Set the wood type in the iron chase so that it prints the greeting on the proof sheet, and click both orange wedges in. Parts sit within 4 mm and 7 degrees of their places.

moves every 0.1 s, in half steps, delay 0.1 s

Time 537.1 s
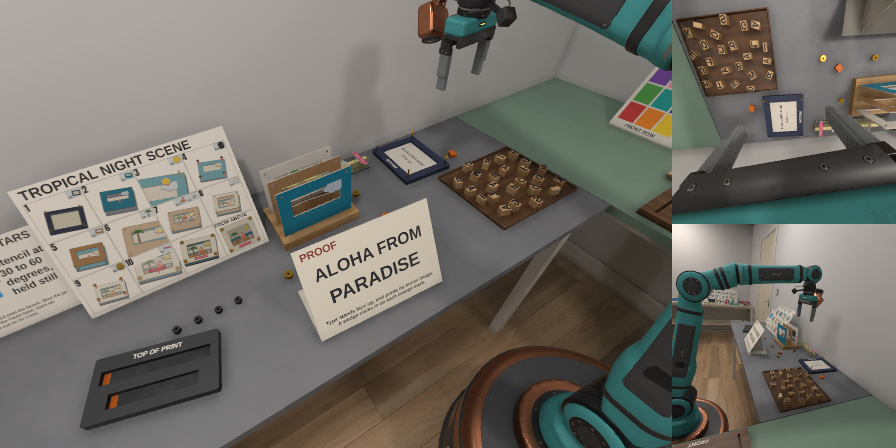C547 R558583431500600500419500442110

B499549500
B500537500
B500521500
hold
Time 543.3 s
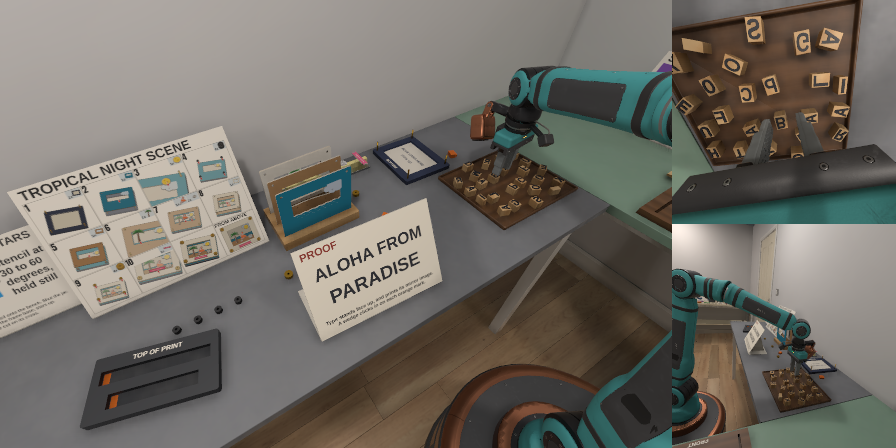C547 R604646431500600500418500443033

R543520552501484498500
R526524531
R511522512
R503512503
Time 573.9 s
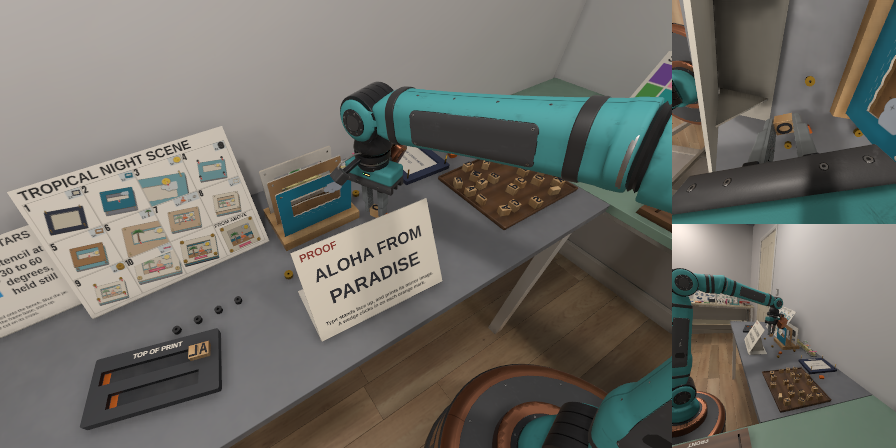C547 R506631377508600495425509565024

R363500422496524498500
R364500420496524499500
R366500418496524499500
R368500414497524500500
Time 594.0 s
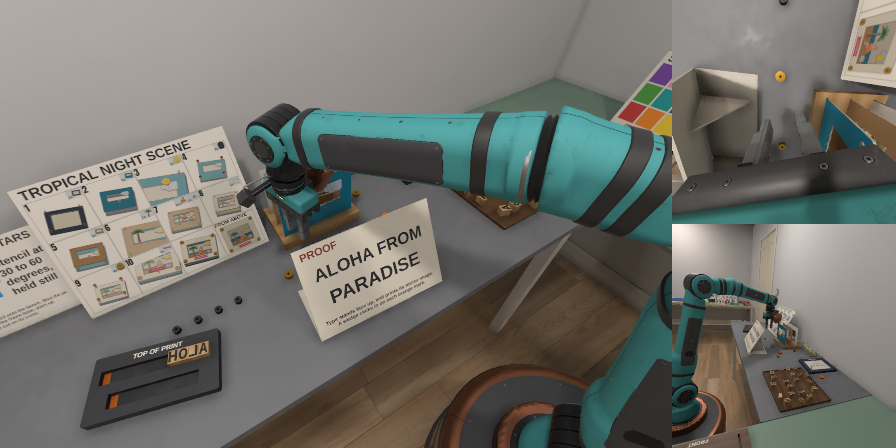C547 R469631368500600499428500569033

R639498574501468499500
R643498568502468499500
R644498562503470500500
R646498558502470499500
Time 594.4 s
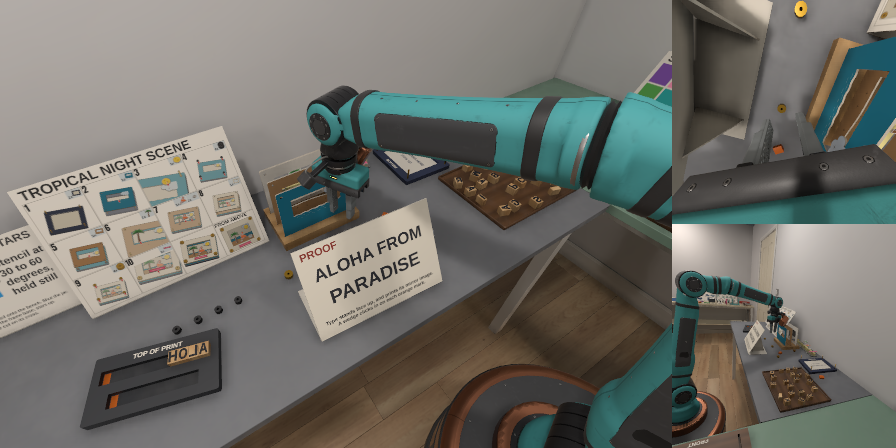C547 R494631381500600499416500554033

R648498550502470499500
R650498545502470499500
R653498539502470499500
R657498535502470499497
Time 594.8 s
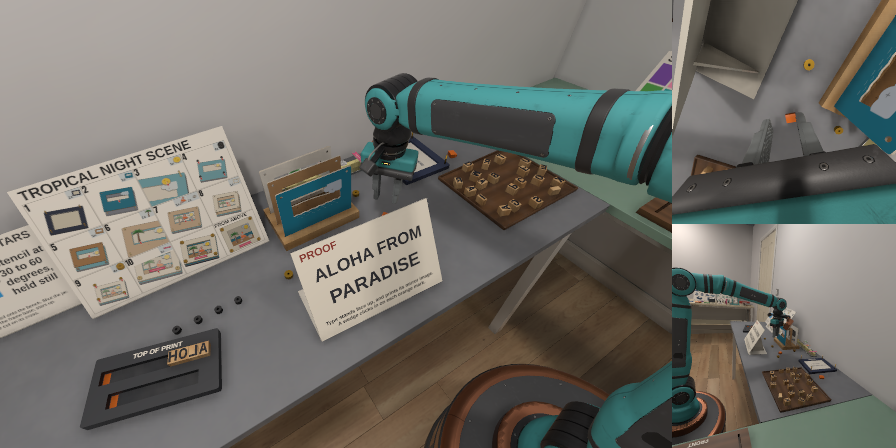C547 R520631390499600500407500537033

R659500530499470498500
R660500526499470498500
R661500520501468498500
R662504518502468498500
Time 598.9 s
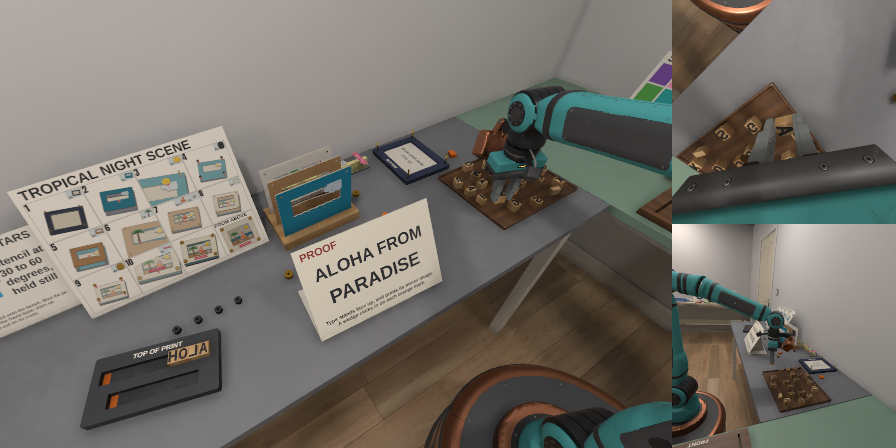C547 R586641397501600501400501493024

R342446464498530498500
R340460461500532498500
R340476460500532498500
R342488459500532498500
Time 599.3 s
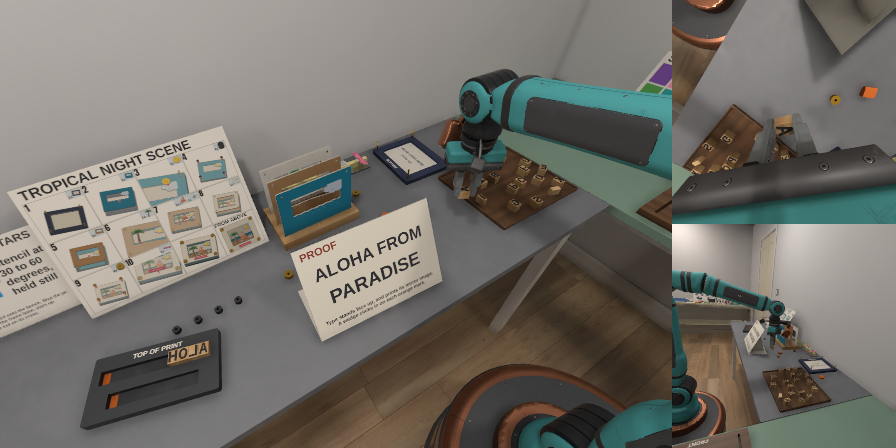C547 R559632391504600500401504511024

R341496457498530498500
R343500454498530498500
R345500452498532499500
R347500450499532498500
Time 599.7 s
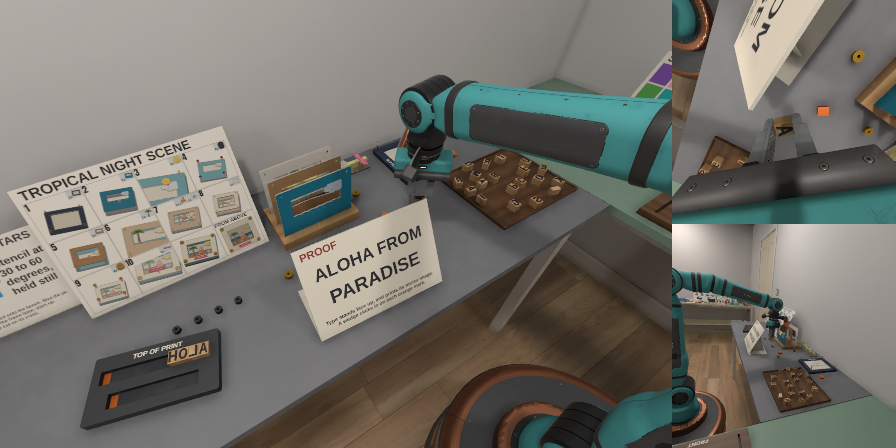C547 R531631383506600498405506529024

R347500446497532499500
R348500441497530499500
R352500439497532499500
R354500437497532499500
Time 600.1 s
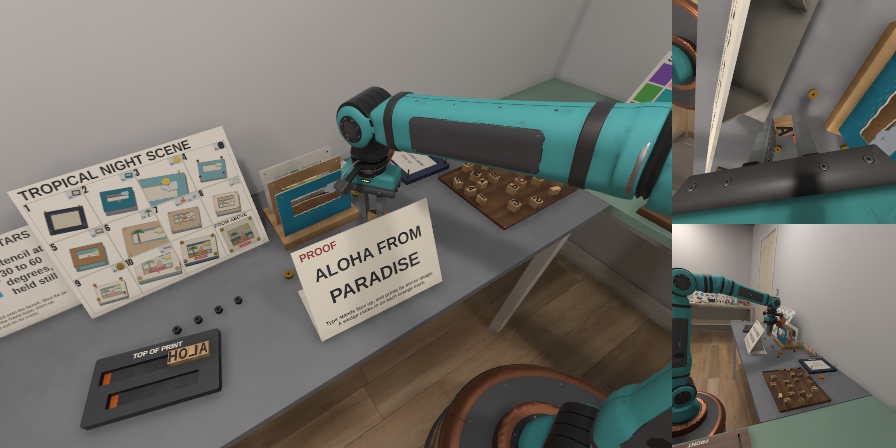C547 R504631374507600497412508547024

R354500433497532499500
R355500429496530498500
R357500425496530498500
R360500424496532498500
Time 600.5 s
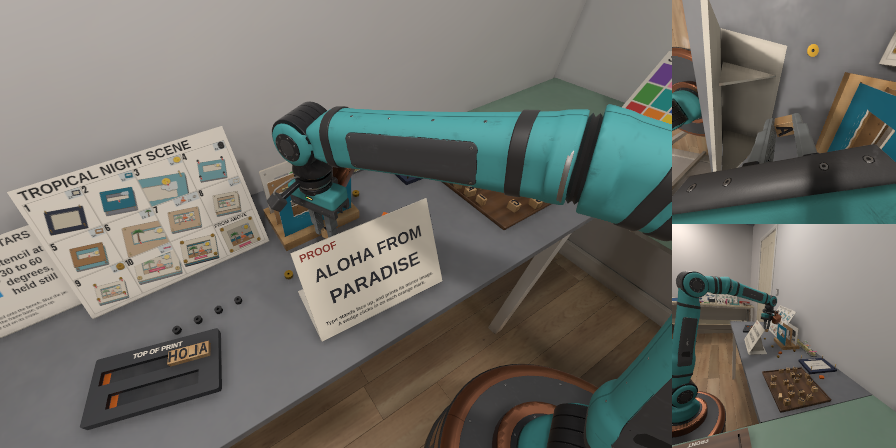C547 R479631362508599494423510563024

R362500421496532498500
R363500418496532498500
R364500413496530499500
R365500411497530500500
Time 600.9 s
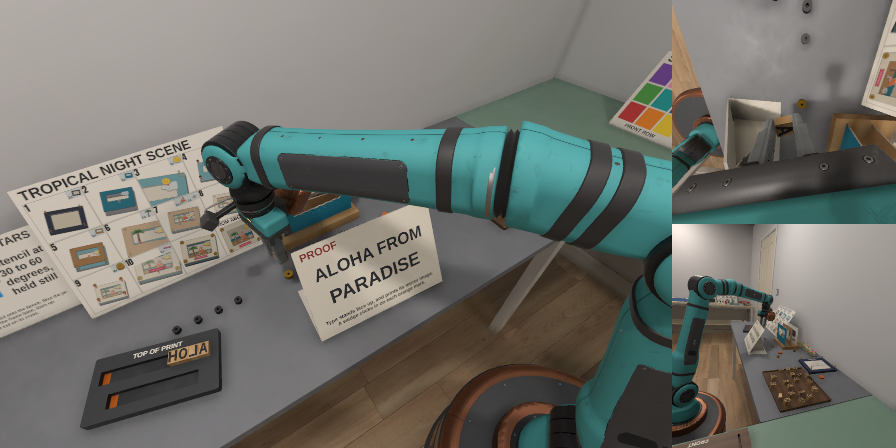C547 R454631348509599491437512576024

R367500410497530500500
R368502406496532499500
R368512406496532499500
R369526404496532500500
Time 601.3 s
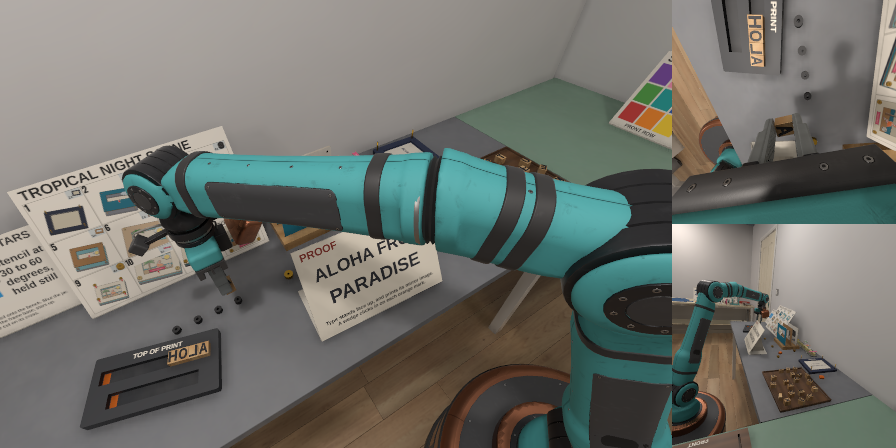C547 R430631332508599488452514587024

R372548403496530500500
R377566405496530500500
R395580420496526500500
R419580437496520501500
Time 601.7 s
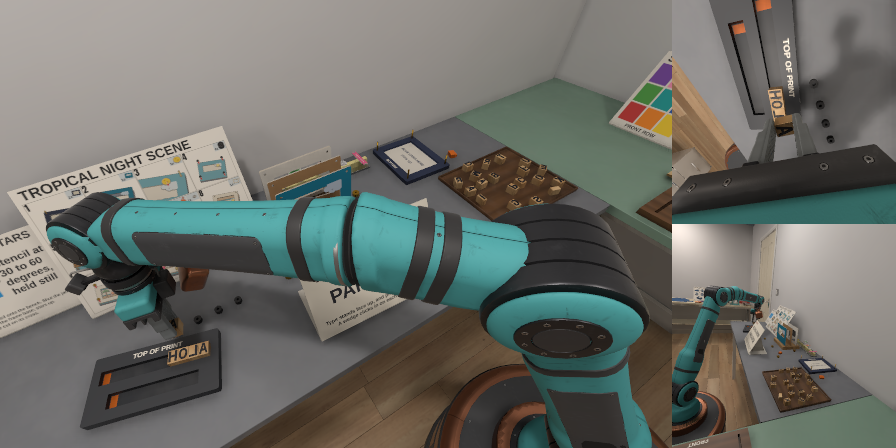C547 R407640315506599485469516594024

R453564464497512501500
R480546484
R497522497
hold
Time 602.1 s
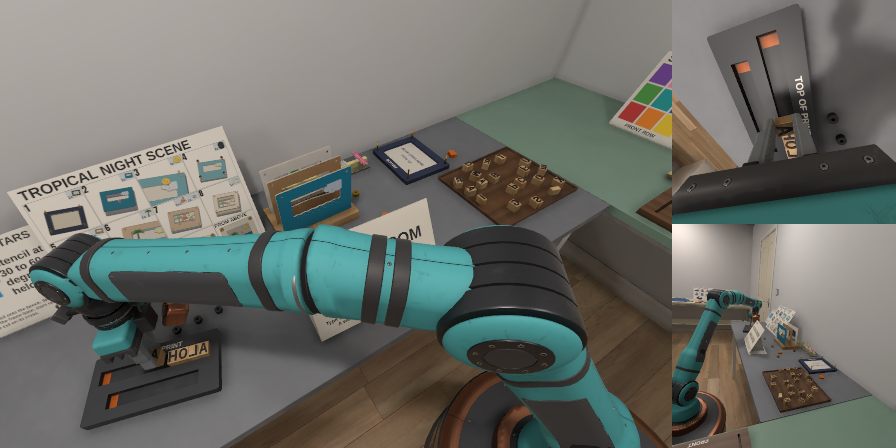C547 R399651308505598483476517595024

hold
hold
R502498499
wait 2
R504496501
hold
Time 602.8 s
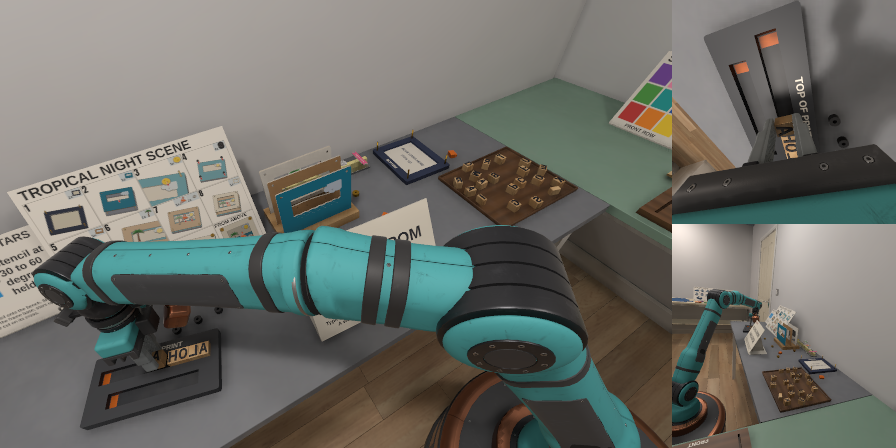C547 R399652308505598483476517595024

hold
hold
R504502499
R504506499
R505506503
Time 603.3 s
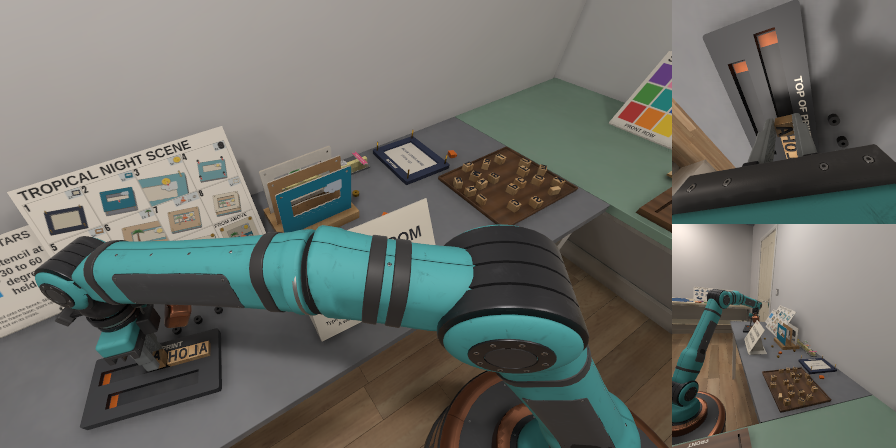C547 R399652308505598483476517595024

R502502507
R505502505508500502500
R506506501517500504500
R509510498527500507500
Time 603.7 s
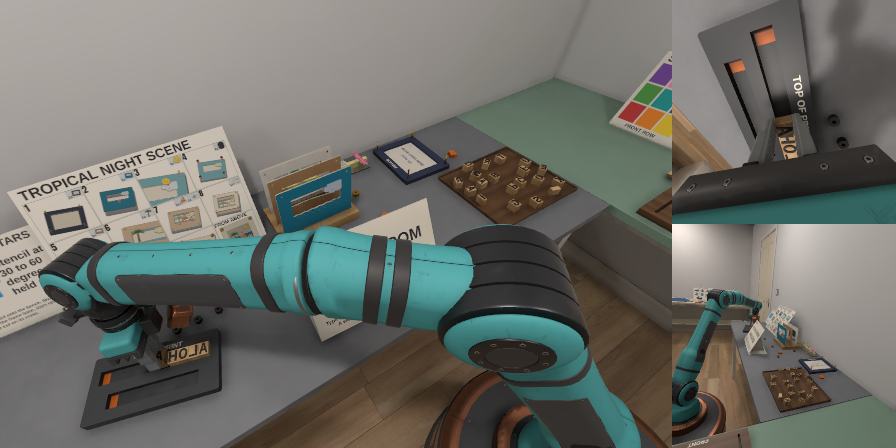C547 R399653309504599485476516596024

R509512496527500509500
R507506498519500507500
hold
hold
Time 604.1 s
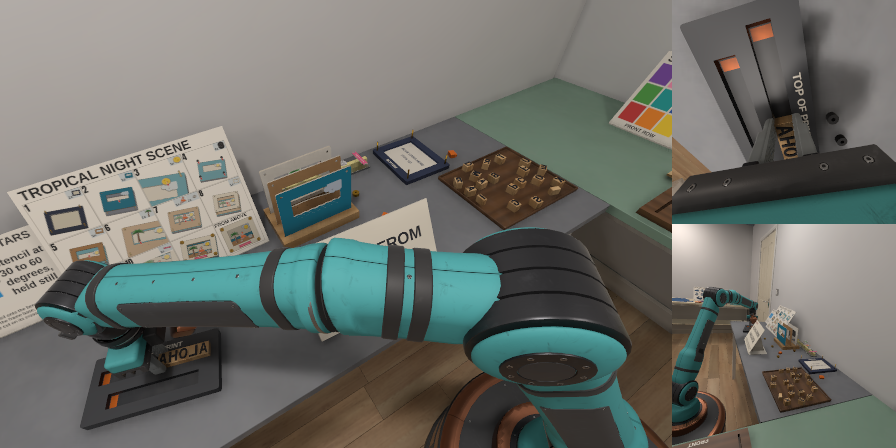C547 R400655309500600499475501597024

hold
R504498499500500500510
R504498499500500500509
hold
hold
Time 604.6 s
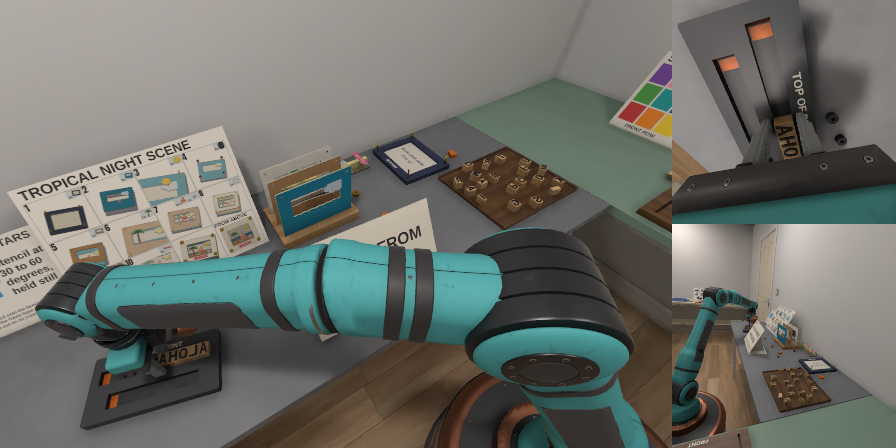C547 R401656309500600500476500597033

R510486502500502500500
R523470506500504500500
R545456509
R566450508502496500500
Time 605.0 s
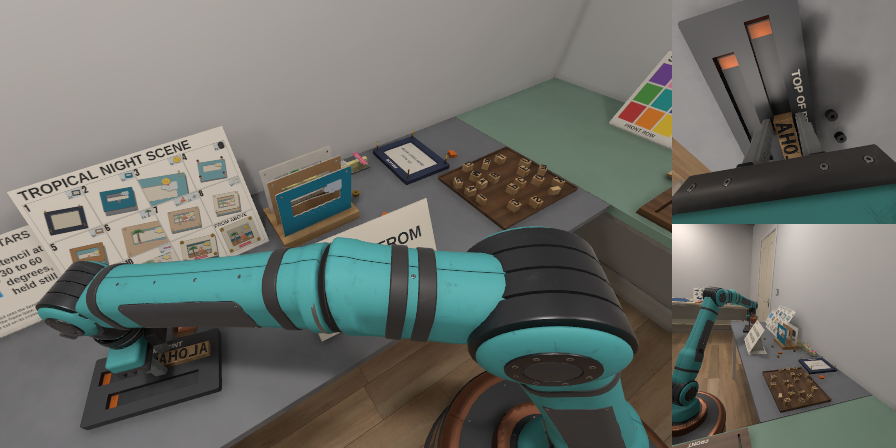C547 R402654309500600500477500597033

R581452515502486500500
R592454526501478502500
R601452541499474502500
R609450546499474502500
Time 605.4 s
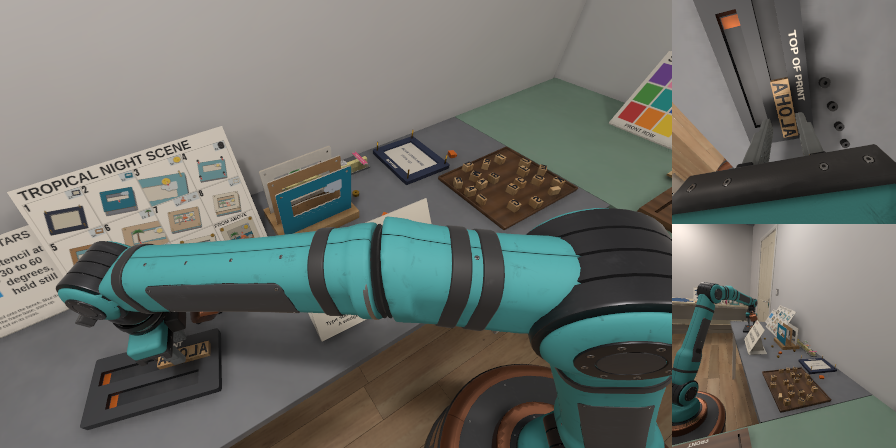C547 R414646312499600501471499596033

R615444542499478504500
R622440533499484504500
R625434523498492506500
R629432515498498504500
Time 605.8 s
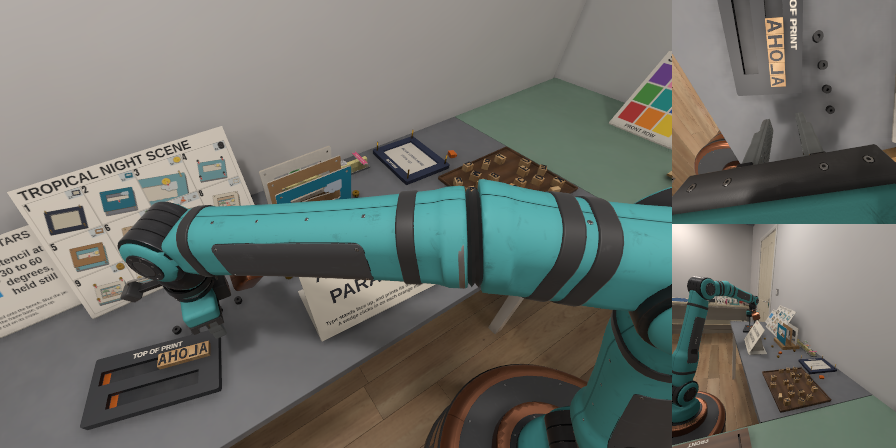C547 R434637319497600499458499591033

R630432510496504505500
R632434510496506505500
R632440518496508505500
R633448529497510503500
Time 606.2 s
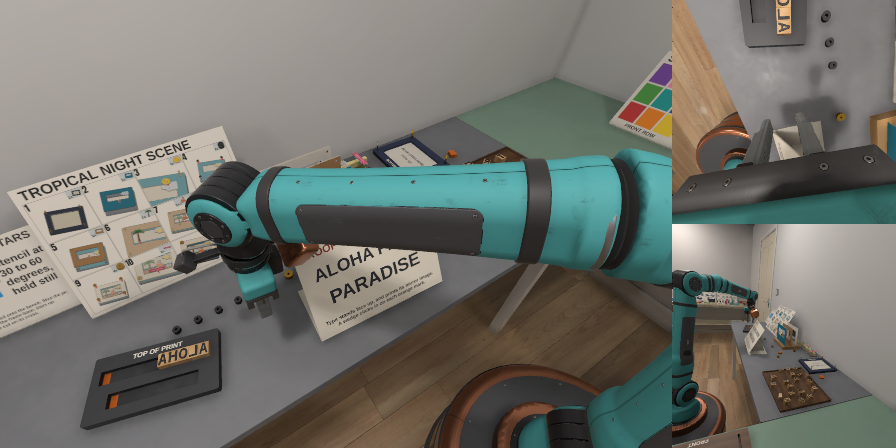C547 R457626322494600497458500591033

R634458542497510503500
R635464555497510503500
R637470567497508503500
R639474574497508503500
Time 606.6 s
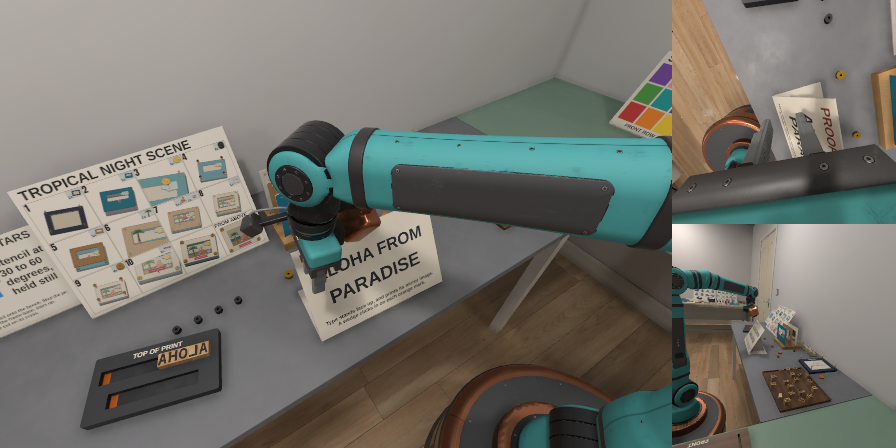C547 R480618328491599495463501593033

R639476577497506503500
R639480579497506501500
R639482579498504501500
R639488580
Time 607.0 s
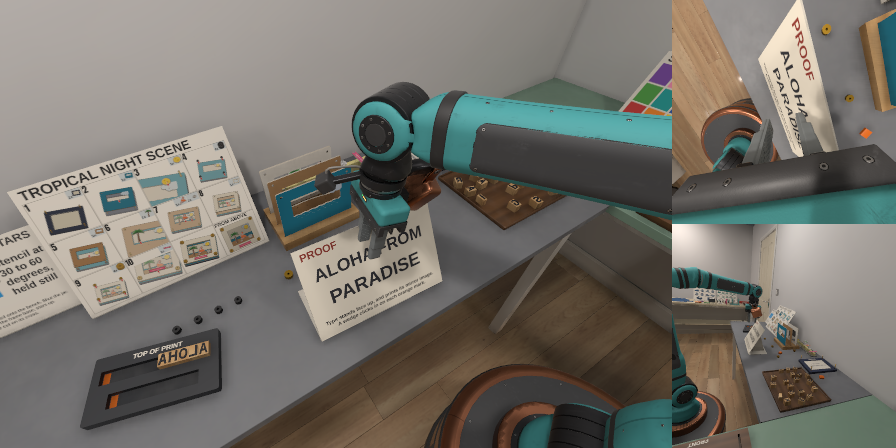C547 R505614342488599493467503594033

R638492580499496502500
R636498579500492500500
R636506577500486500500
R636514575501480498500
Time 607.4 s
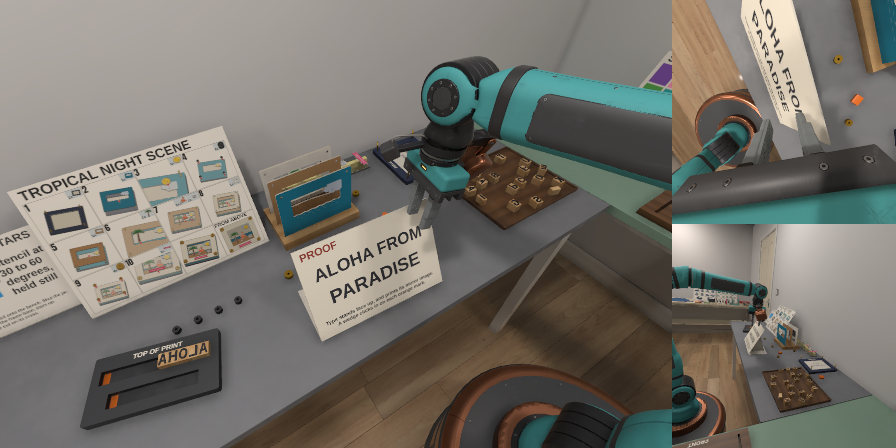C547 R529612355486599491466504594033

R636522574503472497500
R634532577503466497500
R634540575504460495500
R634546573504454495500
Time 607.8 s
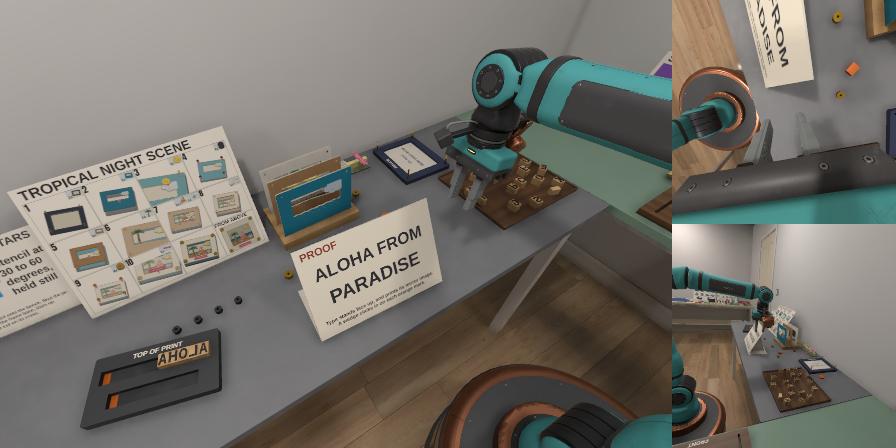C547 R553616369488599490452503588033

R634548573506448494500
R634552572506444494500
R634554575508444493500
R633556574508442494500
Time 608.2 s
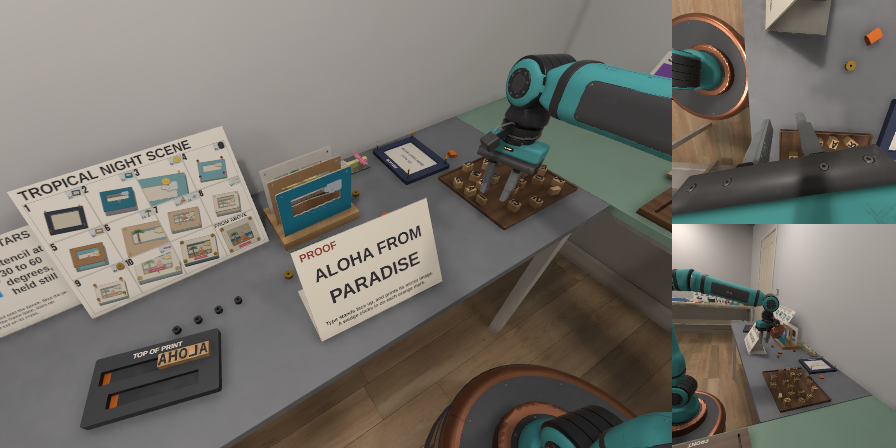C547 R576625382493599489429503570033

R634556573509442495500
R634556572508440497500
R631554572508442498500
R628552571508444498500
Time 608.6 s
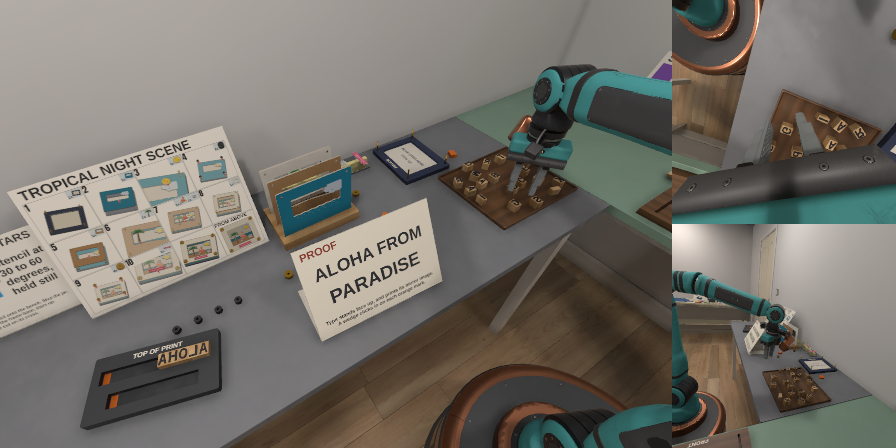C547 R599635394498600492409501541033

R623550569510446498500
R616548563508450500500
R605542557508454498500
R594538552506460499500
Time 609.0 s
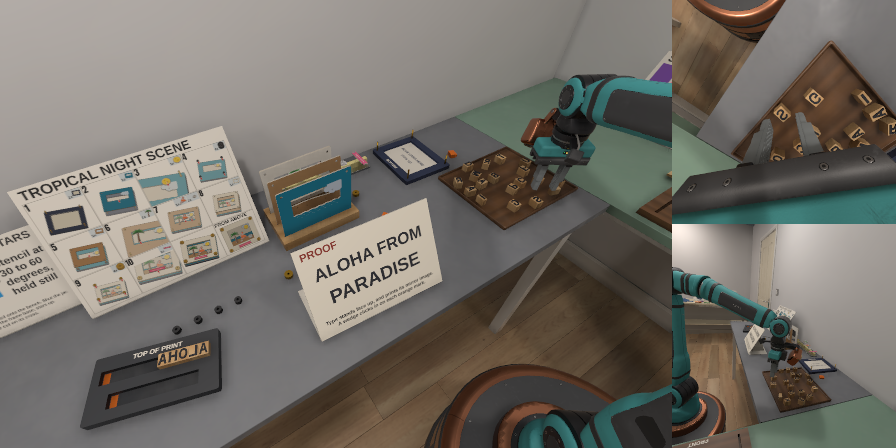C547 R621644406500600496400500509033

R578532545506466500500
R563526536504472500500
R542516523504480500500
hold
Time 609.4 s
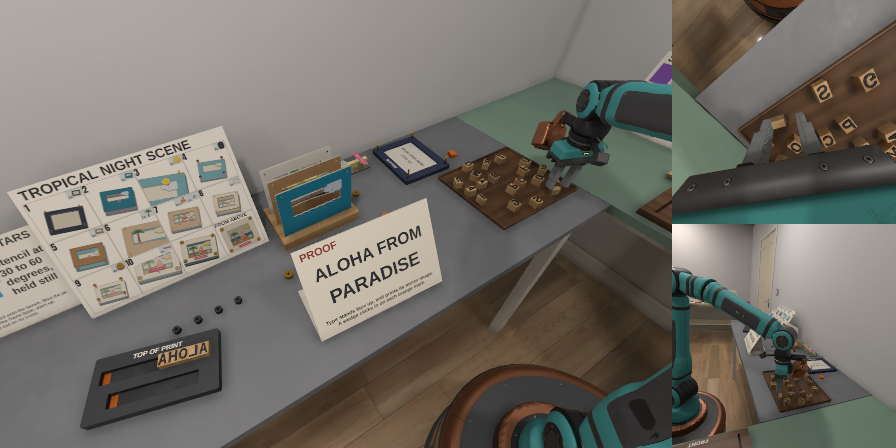C547 R636650415499600499401499487033

hold
R500498498500500498500
hold
hold
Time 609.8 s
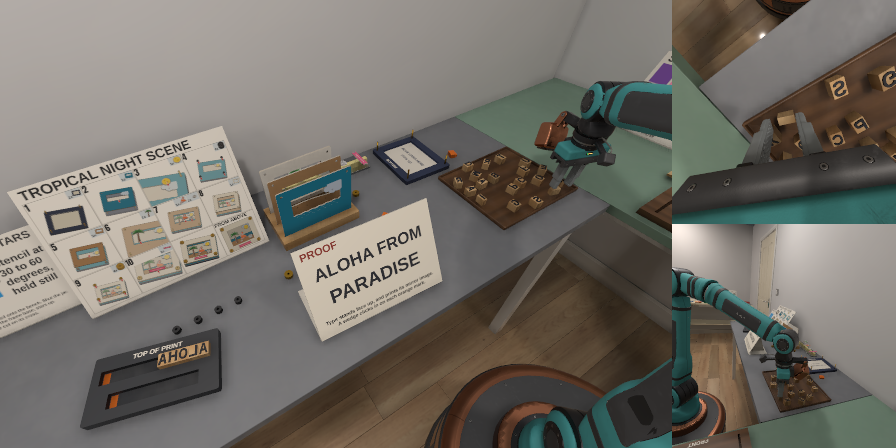C547 R639651416500600500402500483033

R498510498
R498522498
R498530498
R500524498
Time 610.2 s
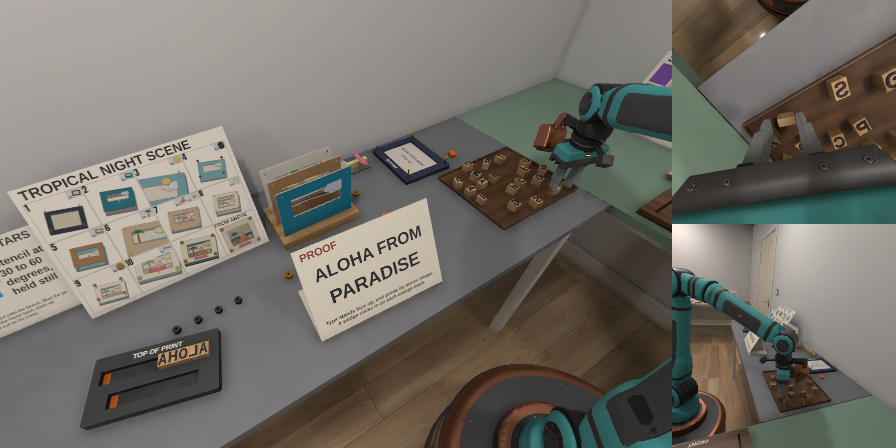C547 R639653416500600500402500483033

R500514498
hold
hold
R498496498500500500467
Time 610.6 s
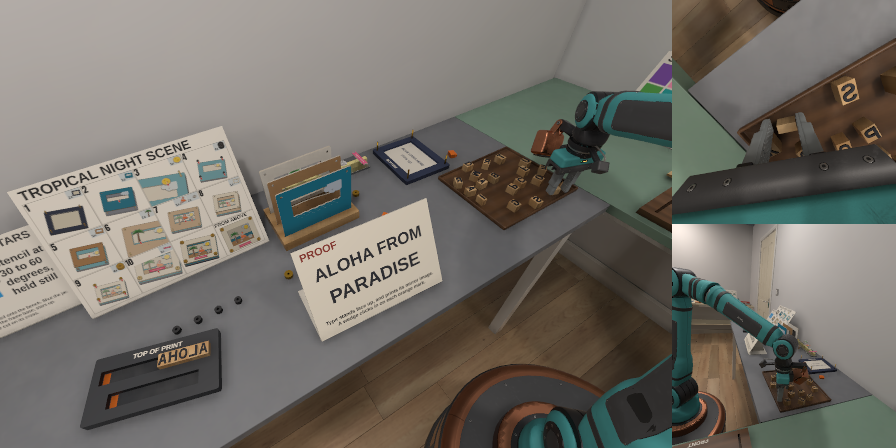C547 R639657416500600500402500483033

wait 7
R498496498
hold
hold
R491462494
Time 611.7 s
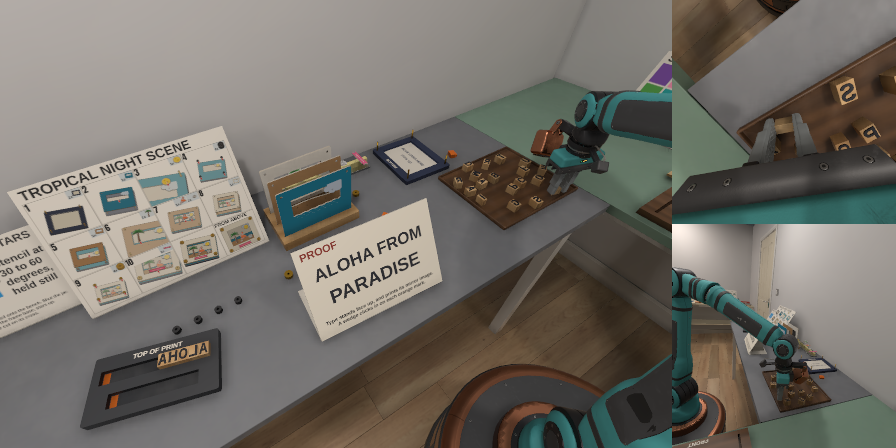C547 R639657416500600500402500483024

R477428492500504500500
R444402484502508498500
R411404477500514498500
R379416469500520498500
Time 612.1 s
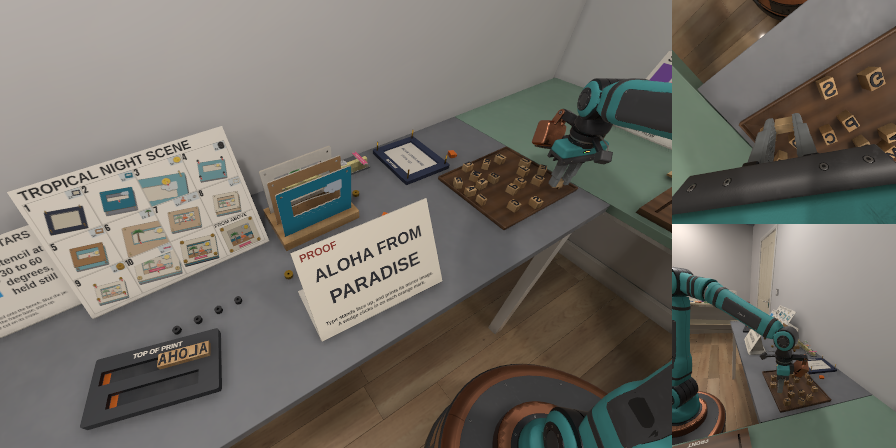C547 R635647415500600500401500485024

R359428465500524498500
R351444461500524498500
R348458459500524498500
R347474459500524500500
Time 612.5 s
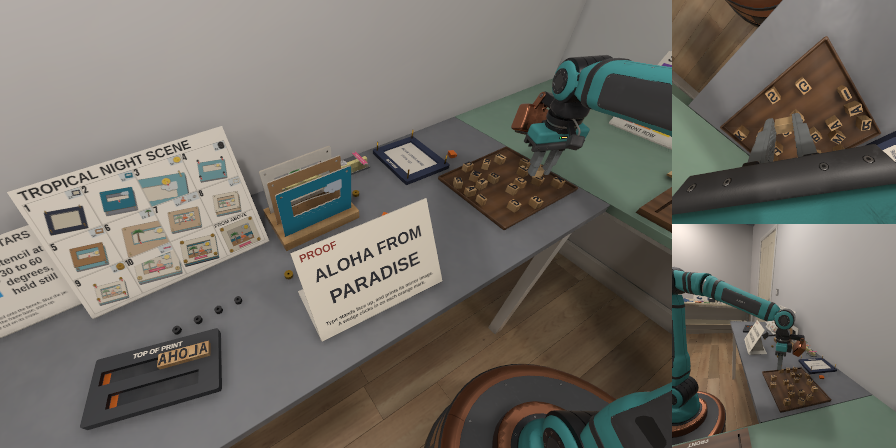C547 R612634410503600500400503498024

R347488458500526500500
R348494458500526500500
R347498455498526498500
R349500455498524498500
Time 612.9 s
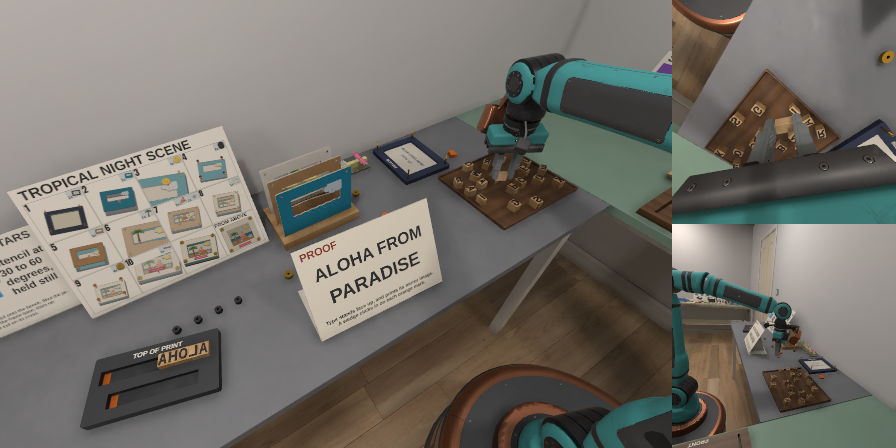C547 R585631403504600500401504513024

R348500453498524498500
R351500452500524500500
R351500448500526500500
R351500447499526498500
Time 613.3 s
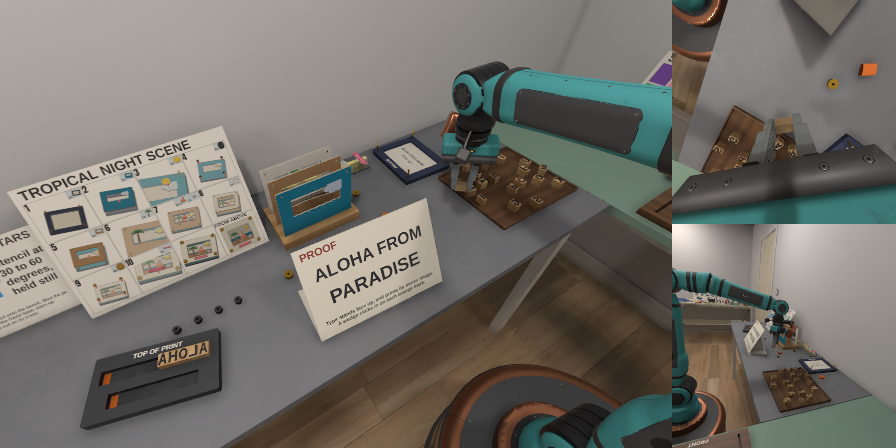C547 R558631395506600498404506528024

R352500446497526499500
R353500444497524499500
R354500442497524499500
R357500439497526499500
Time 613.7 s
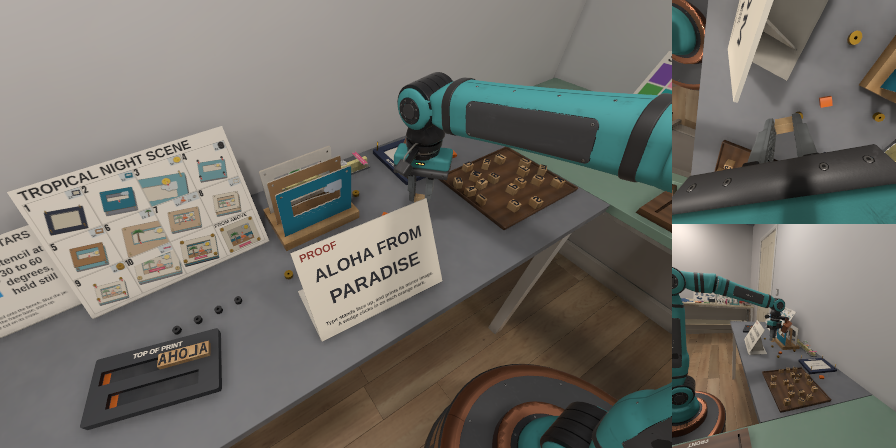C547 R532631386507600497410508542024

R356500439497526499500
R359500437497526499500
R358500435497524499500
R359500431497526499500
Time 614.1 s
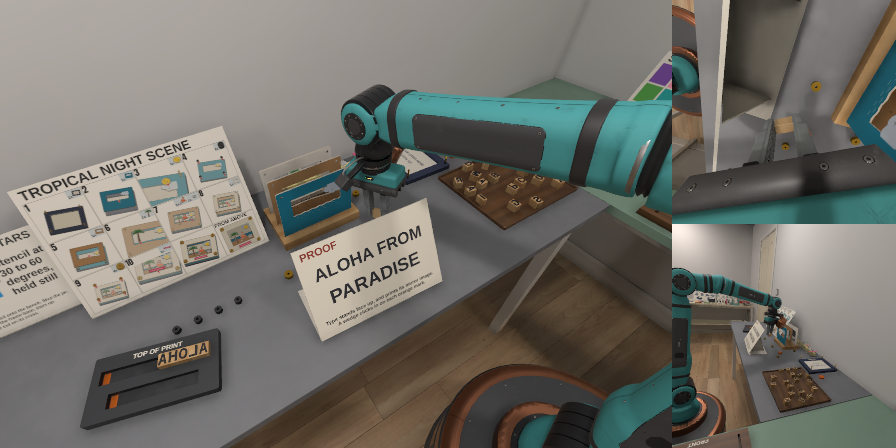C547 R507631375508600495418510556024

R359500429497526500500
R362500428497526500500
R362500426497524500500
R364500424497524500500
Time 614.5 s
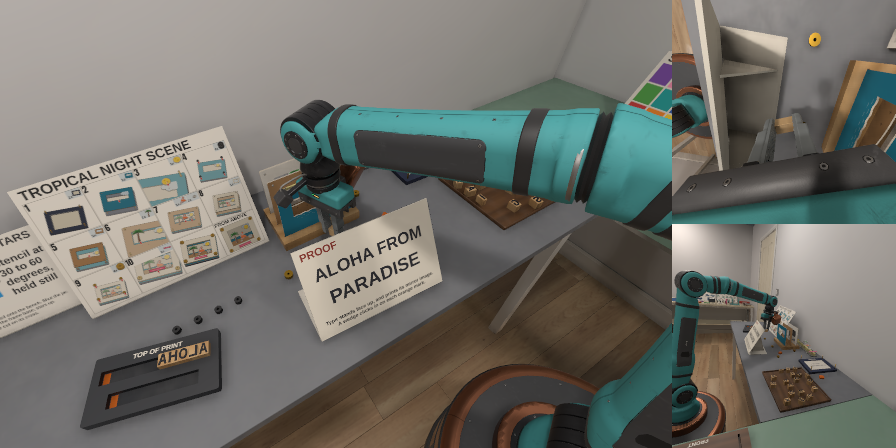C547 R482631363509599493427511568024

R366500422497524500500
R367502420496526499500
R366500419496526499500
R367500417496526499500
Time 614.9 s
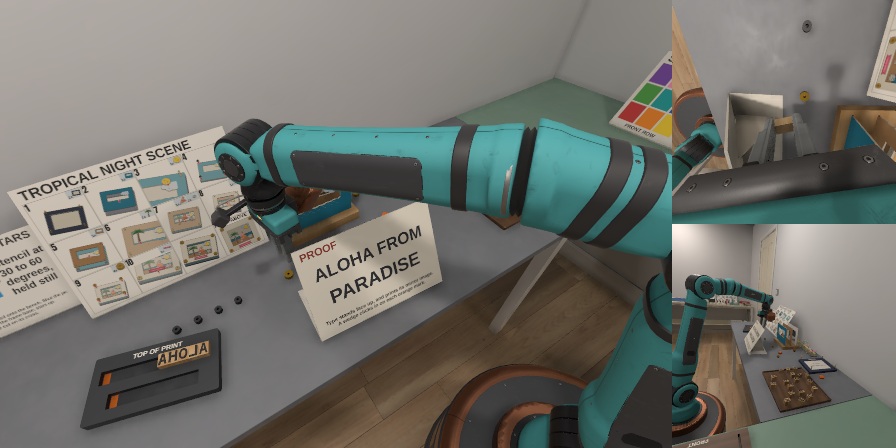C547 R458631349508599491438513578024

R368500416497524500500
R370500414497524501500
R370502414497526501500
R370512414496526500500
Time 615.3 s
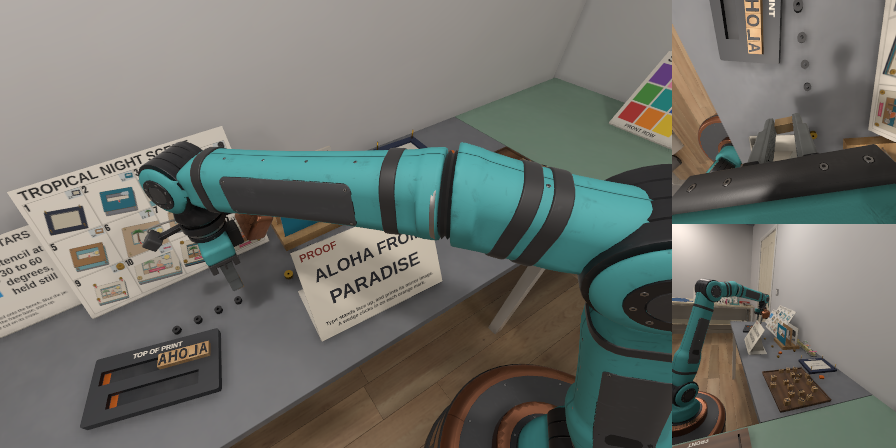C547 R435631334508599488451514586024

R370528412496526500500
R372552411496524500500
R377568416496524500500
R395580426496520500500
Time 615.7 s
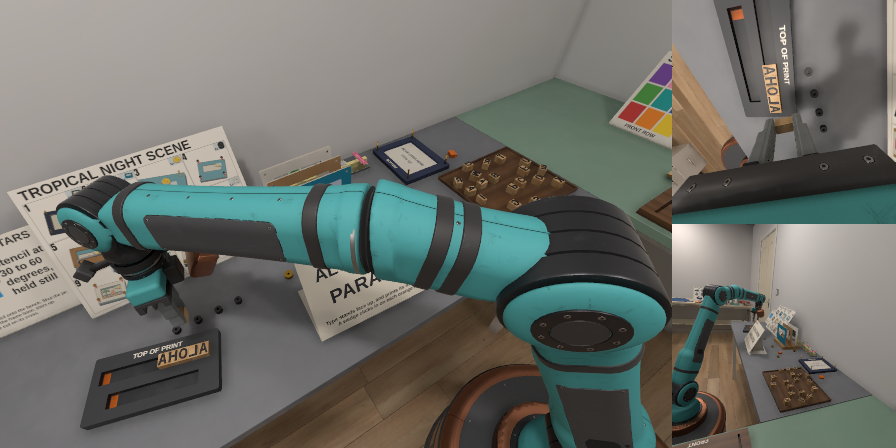C547 R412635319507599485465516592024

R419578445497516501500
R454564467499510502500
R479544486
R495524495
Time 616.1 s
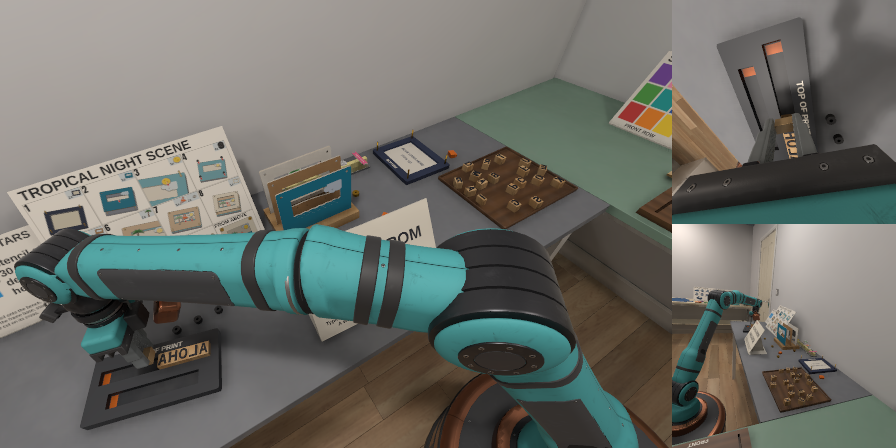C547 R396649308505598483475517595024

hold
hold
hold
R504496501
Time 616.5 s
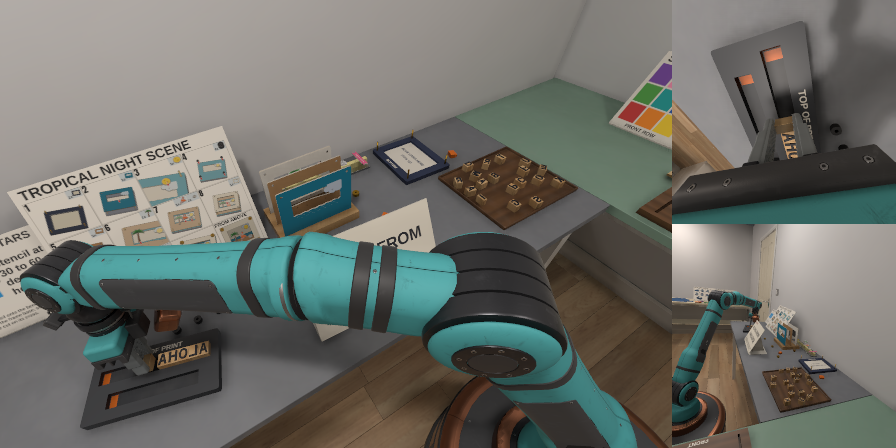C547 R395652307504599483476517595024

hold
hold
R504496501
R505496503
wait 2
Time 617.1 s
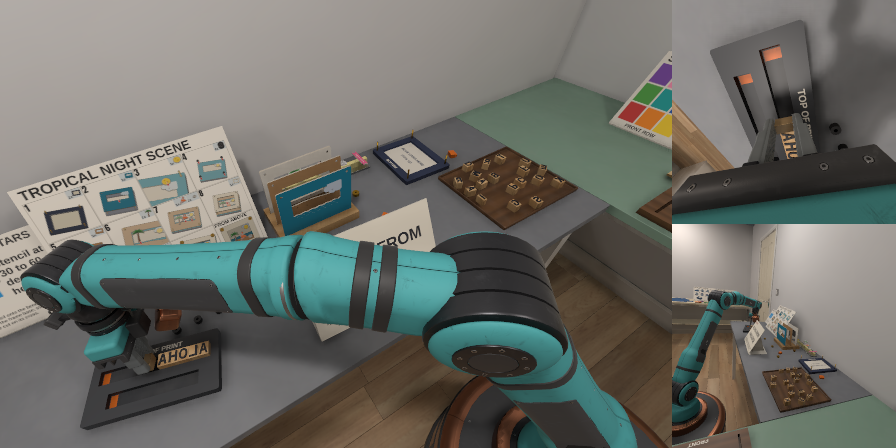C547 R395652307505599483476517595024

hold
R502502499
R504506499
R503506503
R502502507
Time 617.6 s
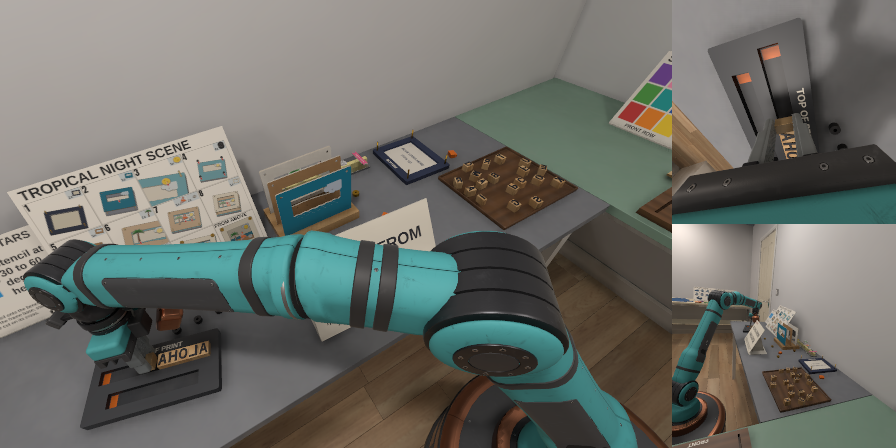C547 R395653308505598483476517595024

R503502505508500502500
R506504501517500504500
R508510500527500507500
R511510499527500507500
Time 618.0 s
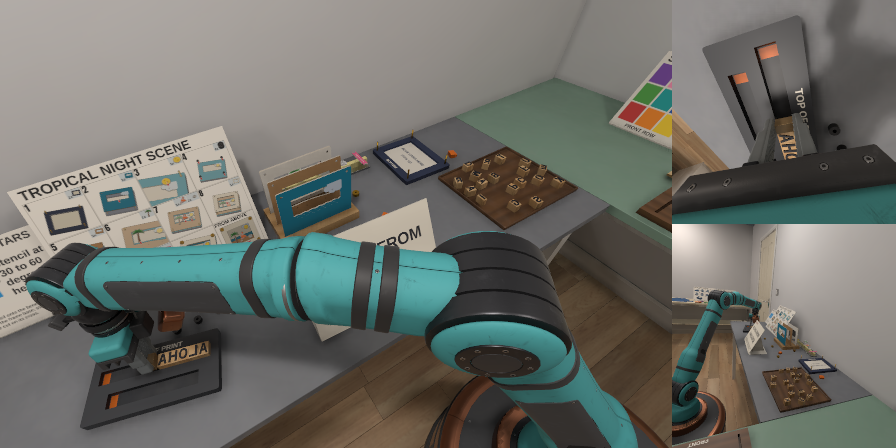C547 R396654308504599487476513596024

R509506498519500507500
hold
hold
hold
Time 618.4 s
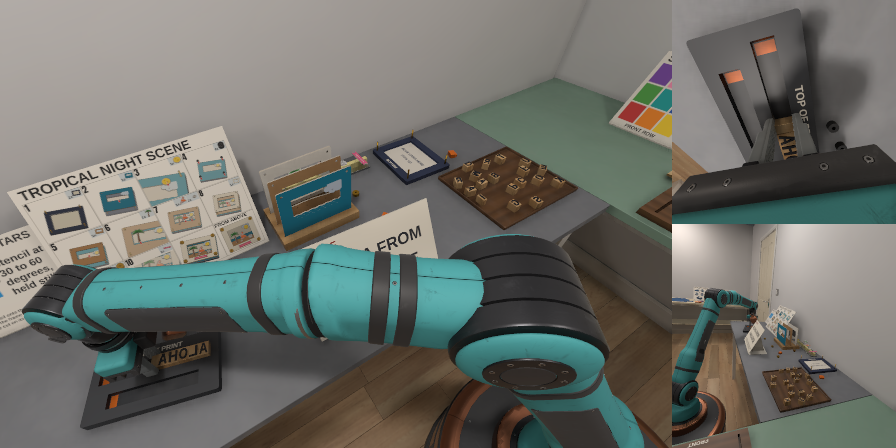C547 R397656308500600500475500597024

R502496500500500500510
R502496500500500500509
hold
hold
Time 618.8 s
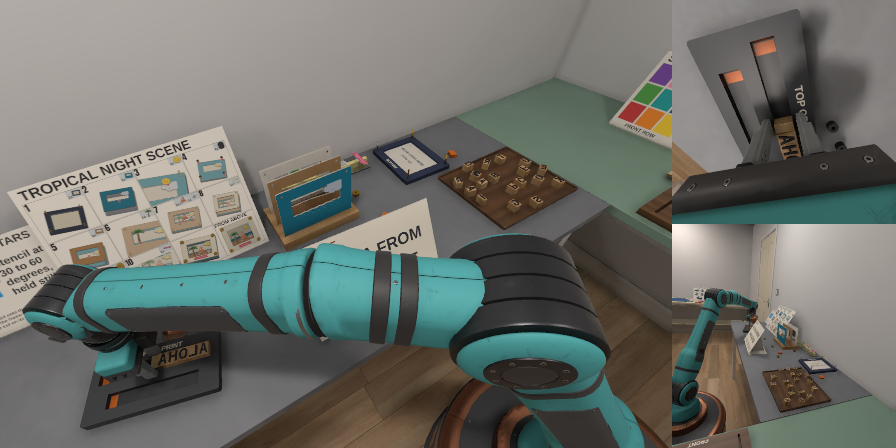C547 R397656308500600500475500597033

R508478502500498500500
R513444505500496500500
R534414521500486500500
R563404542500474500500
